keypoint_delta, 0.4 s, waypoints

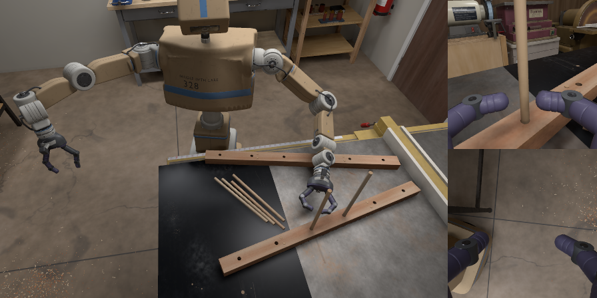R -620 842 661, 14 96 -26, -97 9 -21, 65, tips 0 -41 146, 0 41 147. L 305 888 483, -31 7 -95, -95 1 31, 23, tips 0 20 130, 0 -20 130. Base. Camera 987, -1 75 66, 100 2 0

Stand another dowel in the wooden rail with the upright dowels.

R500500500505499501496500499t500500500i500500500 L527484498448548551426539531t500500500i500500500
